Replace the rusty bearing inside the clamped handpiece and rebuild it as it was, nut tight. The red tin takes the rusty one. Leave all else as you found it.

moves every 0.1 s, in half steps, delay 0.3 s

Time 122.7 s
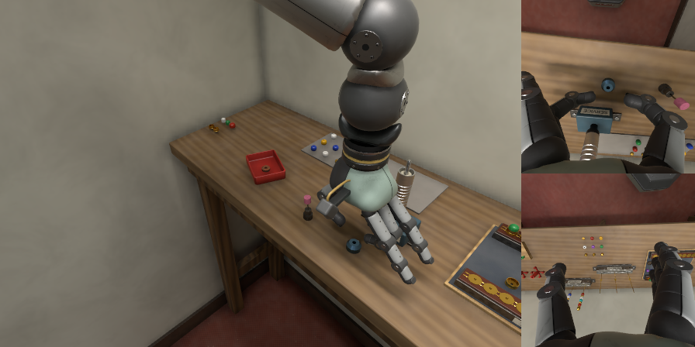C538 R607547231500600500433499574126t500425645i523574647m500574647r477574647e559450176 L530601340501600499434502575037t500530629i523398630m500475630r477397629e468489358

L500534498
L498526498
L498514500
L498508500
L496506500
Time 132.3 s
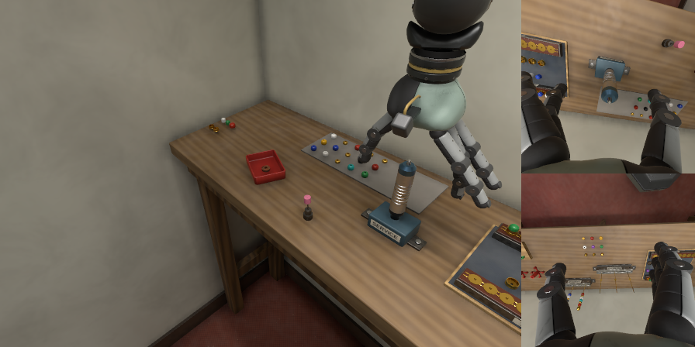C538 R607547231500600500433499574126t500425645i523574647m500574647r477574647e559450176 L550576349501600499427501568121t500570646i523398629m500432647r477398629e478480347

L471426507t500494500m500511500
L434482518t500494500m500511500
L408526526500500502500t500493500m500511501e433498564
L401544531t500492499m500512500e431506562
L401544529t500491500m500512500
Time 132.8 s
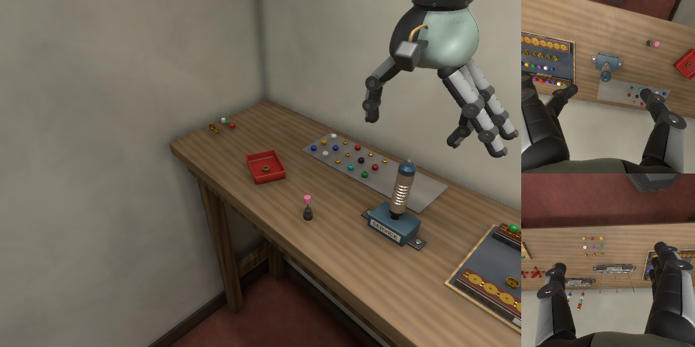C538 R607547230500600501433499574126t500425645i523574647m500574647r477574647e559450176 L545557349501600500427501568093t500559645i523398629m500448646r477397629e473469347

L402542525t500491500m500512500
L416552520t500491500m500512500
L443572512t500491500m500512500
L469584508t500491500m500512500
L488584503t500491500m500505500e513544505
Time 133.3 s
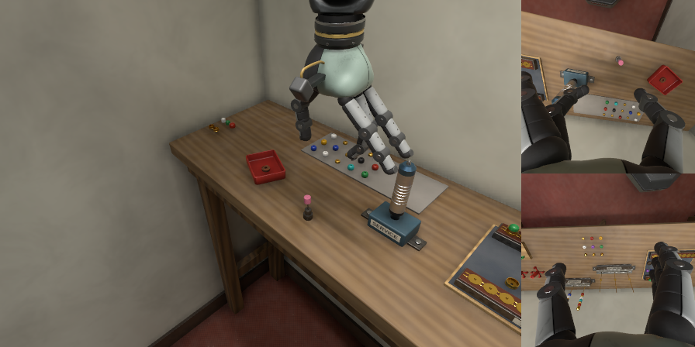C538 R606547231500600500433499574126t500425645i523574647m500574647r477574647e560450176 L519569357501600500427500568065t500548645i523398629m500465647r477397629e452470365

L496568500t500490500m500505500
L498544500t500489500
L496524498t500488500
Lm500501500
Lt500497499i500501501m500506498r500501500
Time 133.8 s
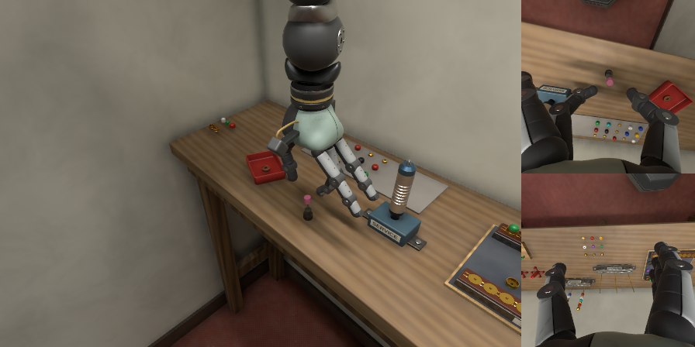C538 R607547231500600500433499574126t500425645i523574647m500574647r477574647e559451176 L514589358500600500427500568041t500536645i523398629m500477647r477397629e449481369

Lt500499500i500499500m500501500r500500499
Lt500496500r500499499
Lt500497500i500501500m500502500r500499500
L498500500t500499500i500501500m500500501r500499500
L498506500t500497500
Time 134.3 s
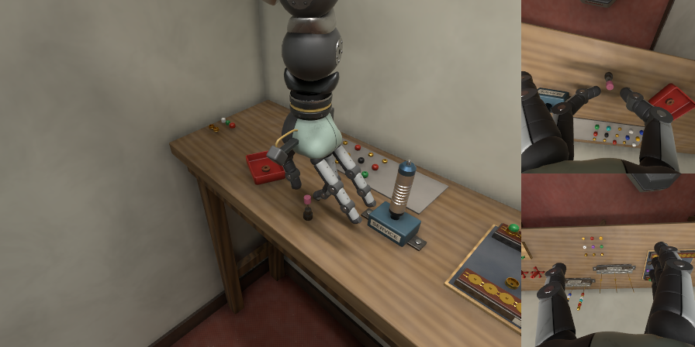C538 R607547231500600501433499574126t500425645i523574647m500574647r477574647e559451176 L514591358500600500427500568029t500527645i523397629m500481646r477399630e449483369

L496516500t500498500m500501500
L496532500t500494498i500497498m500508497r500501501
L498544500t500498500i500496496m500500499r500500499
L498542500t500498499m500502499r500501500
L498532500t500499501i500497497m500496502r500500499
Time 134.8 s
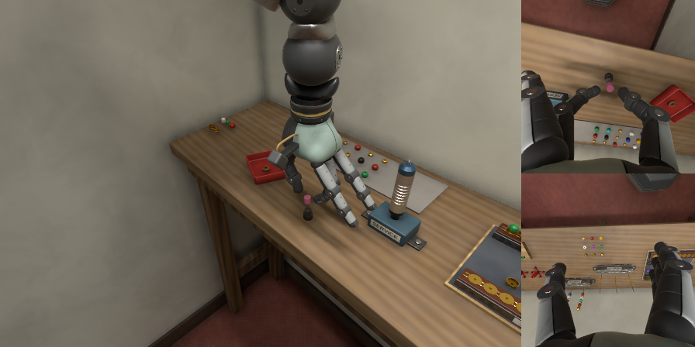C538 R607547231500600501433499574126t500425645i523574647m500574647r477574647e559451176 L514594358500600500427500568024t500524645i523402633m500481647r477397629e450484369

L496520500m500497501r500496497
L496512500r500496496
L496506500m500499500
L498500500r500499499
hold
